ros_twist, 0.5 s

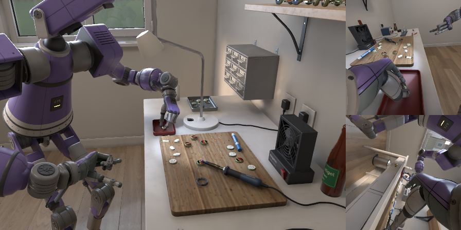R 470 -61 822, 60 73 -34, -76 65 6, 72, tips 15 -12 123, 15 105 124, 6 44 74, -10 40 66. L 308 340 781, -13 -39 -91, -94 34 -1, 9, tips 16 -30 123, 16 -64 125, 6 -43 67, -10 -41 60. Camera 1049 -498 1316, -58 71 -40, 78 63 -1

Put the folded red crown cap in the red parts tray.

right_twist: {linear: {x: 0.000, y: 0.000, z: 0.000}, angular: {x: 0.00, y: 0.00, z: 0.00}}
right_gripper: {position: 0.072}
right_thumb: {thumb_x: 0.000, thumb_y: 0.000, thumb_z: 0.000}
right_index: {index_x: 0.000, index_y: 0.000, index_z: 0.000}
right_middle: {middle_x: 0.000, middle_y: 0.000, middle_z: 0.000}
right_ring: {ring_x: 0.000, ring_y: 0.000, ring_z: 0.000}
left_twist: {linear: {x: 0.000, y: 0.000, z: 0.000}, angular: {x: 0.00, y: 0.00, z: 0.00}}
left_gripper: {position: 0.035}
left_thumb: {thumb_x: 0.000, thumb_y: 0.014, thumb_z: -0.001}
left_index: {index_x: 0.000, index_y: -0.010, index_z: 0.000}
left_middle: {middle_x: 0.000, middle_y: 0.000, middle_z: 0.008}
left_ring: {ring_x: 0.000, ring_y: 0.002, ring_z: 0.005}
